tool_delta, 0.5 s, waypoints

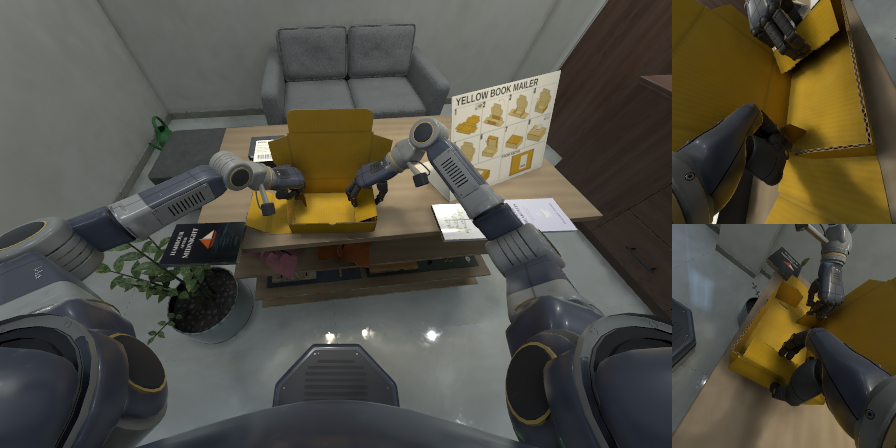R 90 497 434, -2 100 1, -100 -2 0, 46, tips 15 19 124, 24 79 125, 7 82 125, -10 40 63, -21 40 57. L -124 514 468, -3 96 26, -86 11 -51, 0, tips 21 -44 80, 17 -48 125, 6 -44 74, -10 -41 66, -22 -39 60. Base. Head 0 54. Camera 552, 0 82 58, 100 0 0

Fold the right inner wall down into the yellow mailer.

R501494514506501500484t500504499i500497500m499496500r500500500l501500501 L499500499500500500500t500500500i500500500m501501501r500500501l500500501 B500500500
